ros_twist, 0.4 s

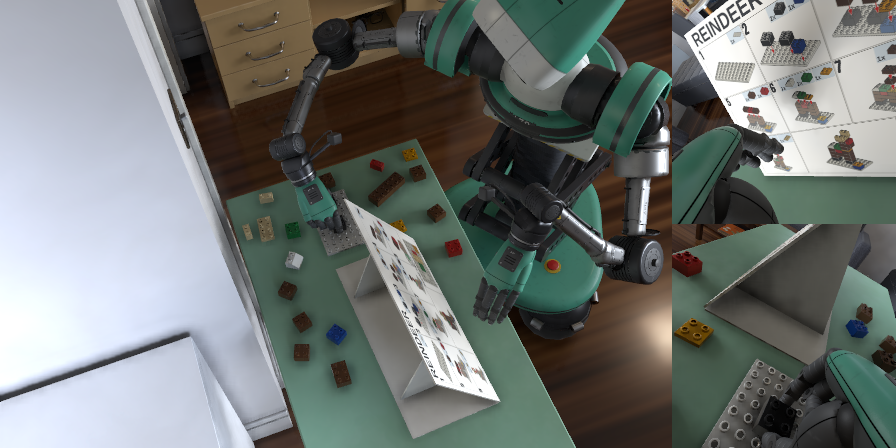R 528 -259 25, -15 14 -98, 53 84 4, 13, tips 17 29 123, 15 68 125, 7 45 63, -10 43 56, -22 42 51. L 541 156 152, 0 0 -100, -100 0 0, 96, tips 15 12 123, 21 -106 124, 4 -106 125, -13 -107 122, -28 -104 102. Base. Camera 1229 416 1546, -39 -37 -84, -59 80 -8

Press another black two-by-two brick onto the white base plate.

right_twist: {linear: {x: 0.002, y: -0.001, z: 0.034}, angular: {x: 0.00, y: 0.00, z: 0.00}}
right_gripper: {position: 0.013}
right_thumb: {thumb_x: -0.008, thumb_y: -0.097, thumb_z: 0.043}
right_index: {index_x: -0.019, index_y: 0.100, index_z: 0.047}
right_middle: {middle_x: 0.000, middle_y: 0.000, middle_z: 0.000}
right_ring: {ring_x: 0.000, ring_y: 0.000, ring_z: 0.000}
right_little: {little_x: 0.000, little_y: 0.000, little_z: 0.000}
left_twist: {linear: {x: 0.000, y: 0.000, z: 0.000}, angular: {x: 0.00, y: 0.00, z: 0.00}}
left_gripper: {position: 0.096}
left_thumb: {thumb_x: 0.000, thumb_y: 0.000, thumb_z: 0.000}
left_index: {index_x: 0.000, index_y: 0.000, index_z: 0.000}
left_middle: {middle_x: 0.000, middle_y: 0.000, middle_z: 0.000}
left_ring: {ring_x: 0.000, ring_y: 0.000, ring_z: 0.000}
left_little: {little_x: 0.000, little_y: 0.000, little_z: 0.000}
cmd_vel: {linear: {x: 0.000, y: 0.000}, angular: {z: 0.000}}
